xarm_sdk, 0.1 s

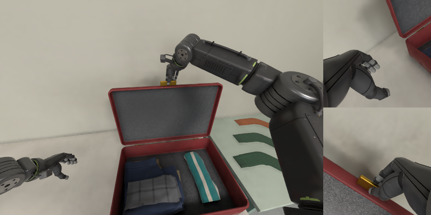R 661 -114 1265, 10 17 -98, 99 0 10, 3, tips 12 27 105, 16 43 106, 4 44 104, -11 42 103, -23 44 92. L 428 333 1001, 0 -18 -98, -100 0 0, 48, tips 13 -9 105, 18 -70 106, 4 -69 105, -11 -70 102, -23 -72 91. Base. Head -8 35. Camera 141 -10 1480, 81 -11 -57, -14 -99 0
right.set_servo_cartesian([660.6, -113.6, 1264.5, 173.9, -10.0, 90.8])
right.set_gripper_position(36)
right.move_thumb(12.3, 27.4, 104.6)
right.move_index(16.5, 43.0, 105.6)
right.move_middle(4.0, 43.9, 104.4)
right.move_ring(-10.7, 42.4, 103.1)
right.move_little(-23.1, 44.4, 91.7)
left.set_servo_cartesian([428.0, 332.6, 1000.6, 179.9, -10.2, -90.2])
left.set_gripper_position(508)
left.move_thumb(12.8, -8.7, 104.6)
left.move_index(18.0, -69.6, 105.6)
left.move_middle(3.6, -69.4, 105.3)
left.move_ring(-10.7, -70.3, 102.3)
left.move_little(-22.9, -72.4, 91.3)
base.move(0.0, 0.0, 0.0)
head.move(-7.9, 34.9)

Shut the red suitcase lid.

right.set_servo_cartesian([637.9, -113.9, 1265.0, 171.9, -10.1, 90.7])
right.set_gripper_position(0)
right.move_thumb(14.4, 50.3, 95.7)
right.move_index(16.6, 33.4, 101.1)
right.move_middle(4.1, 42.1, 103.7)
right.move_ring(-9.6, 37.4, 101.1)
right.move_little(-22.4, 42.9, 91.1)
left.set_servo_cartesian([427.9, 332.3, 1000.9, 179.9, -10.2, -90.2])
left.move_thumb(12.7, -8.3, 104.5)
left.move_index(18.0, -69.8, 105.6)
left.move_middle(3.7, -69.5, 105.3)
left.move_ring(-10.4, -70.5, 101.7)
left.move_little(-22.9, -72.4, 91.2)
base.move(-0.2, 0.0, 0.0)
